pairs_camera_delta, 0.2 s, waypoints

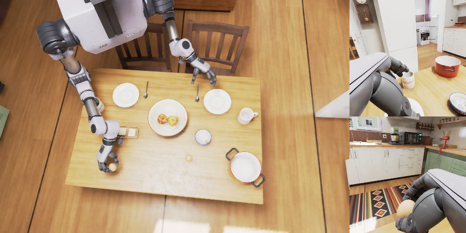R -329 268 1274, 29 76 57, -73 57 -39, 33, tips 16 20 124, 22 66 125, 5 70 125, -12 62 121, -31 63 109. L 156 -186 1337, 10 81 58, -94 -12 33, 96, tips 15 12 123, 26 -105 124, 5 -106 125, -16 -106 122, -40 -102 103. Base. Camera 1458, -4 -33 -94

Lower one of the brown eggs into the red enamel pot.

R: position x=+0 y=+0 z=+0 grip=-14 thumb thumb_x=+0 thumb_y=+9 thumb_z=-2 index index_x=+0 index_y=-3 index_z=-1 middle middle_x=+0 middle_y=-4 middle_z=-1 ring ring_x=+0 ring_y=-1 ring_z=-1 little little_x=+0 little_y=+0 little_z=+0 | L: position x=-1 y=+0 z=+0 rotation rx=+0.0 ry=+0.3 rz=+0.0 | base forward=+22 left=+21 turn_left=+3.2
